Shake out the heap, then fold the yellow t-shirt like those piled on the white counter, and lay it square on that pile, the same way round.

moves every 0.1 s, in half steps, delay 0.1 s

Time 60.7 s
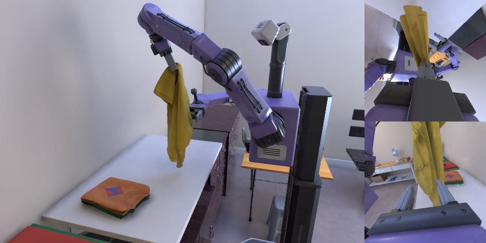C517 R511593554471513405404500529056e588589663 L494533528538588529486474596003e535524470

hold
hold
hold
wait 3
R492482492500490500500
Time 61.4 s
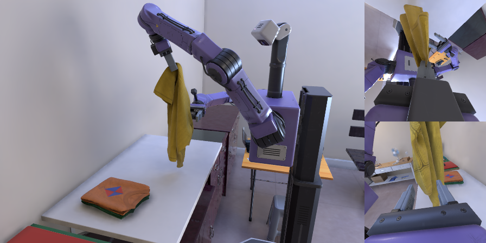C517 R511593554471514405404500530056e588589663 L494533528538588529486474596003e535524470

R485466481500480500500
R479454473500470500500
R479456471502468500500
R483464471502466500500
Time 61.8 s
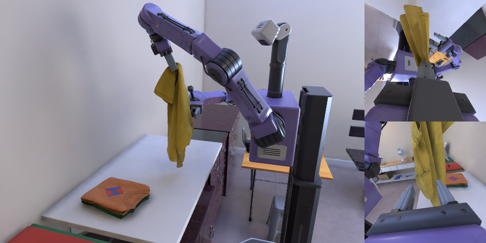C517 R508587551483514402401500517056e580589660 L494533528538588529486474596003e535524470

R487472472500468500500
R489484472500478500500
R491492470
R493498470500496500500
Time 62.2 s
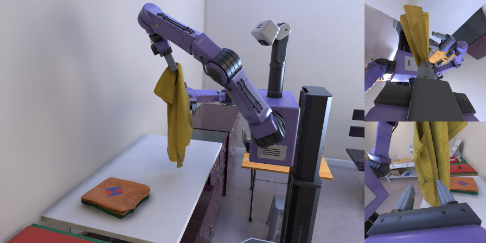C517 R506584546497514401400500503056e571588654 L494533528538588529486474596003e535524470

R499502468
R501504470e486496490
R505506470e488494492
R505506478
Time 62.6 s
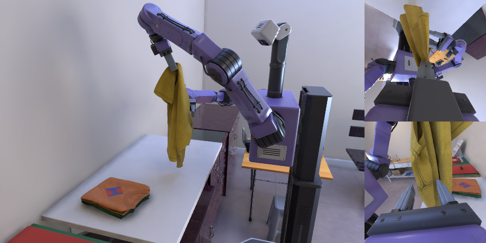C517 R506584541498514401400500502056e568587652 L494533528538588529486474596003e535523470

hold
hold
hold
hold
R500500500500500500486
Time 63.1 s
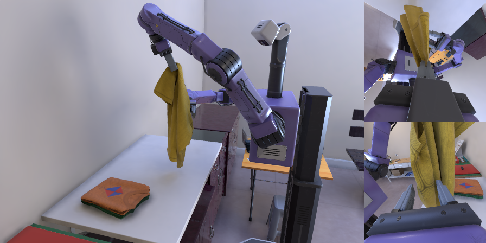C517 R506585540498514401400500502056e568587652 L494533528538588529486474596003e535524470

hold
hold
hold
R500500500500500500486
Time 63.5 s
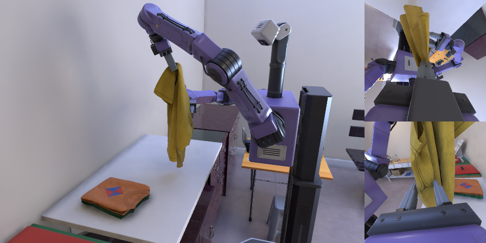C517 R506585540498514401400500502042e567587652 L494533528538588529486474596003e535524470

hold
hold
hold
R502498500500500500490
